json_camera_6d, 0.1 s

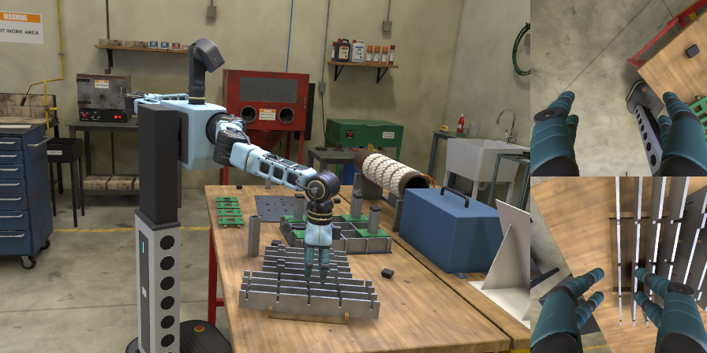R 125 238 1038, -6 97 25, 8 -25 97, 40, tips 19 -27 131, 19 29 131, -19 29 131, -19 -29 131. L -378 -187 2159, -6 97 25, 85 18 -50, 112, tips 19 66 131, 19 -66 131, -19 -66 131, -19 66 131. Base. Camera 619, 6 -97 -25
{"right": {"position": [0.125, 0.238, 1.038], "rotation": [-0.996, -0.073, 0.060, 0.076, -0.249, 0.966], "gripper": 0.040, "thumb": [0.019, -0.027, 0.131], "index": [0.019, 0.029, 0.131], "middle": [-0.019, 0.029, 0.131], "ring": [-0.019, -0.029, 0.131]}, "left": {"position": [-0.378, -0.187, 2.159], "rotation": [0.524, -0.187, 0.831, 0.850, 0.179, -0.496], "gripper": 0.112, "thumb": [0.019, 0.066, 0.131], "index": [0.019, -0.066, 0.131], "middle": [-0.019, -0.066, 0.131], "ring": [-0.019, 0.066, 0.131]}, "base": [0.000, 0.000, 0.000]}

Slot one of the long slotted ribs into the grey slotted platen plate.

{"right": {"position": [0.125, 0.249, 1.041], "rotation": [-0.996, -0.071, 0.060, 0.076, -0.248, 0.966], "gripper": 0.032, "thumb": [0.019, -0.023, 0.131], "index": [0.019, 0.024, 0.131], "middle": [-0.019, 0.024, 0.131], "ring": [-0.019, -0.024, 0.131]}, "left": {"position": [-0.378, -0.187, 2.159], "rotation": [0.524, -0.188, 0.831, 0.850, 0.179, -0.496], "gripper": 0.112, "thumb": [0.019, 0.066, 0.131], "index": [0.019, -0.066, 0.131], "middle": [-0.019, -0.066, 0.131], "ring": [-0.019, 0.066, 0.131]}, "base": [0.000, 0.000, 0.000]}
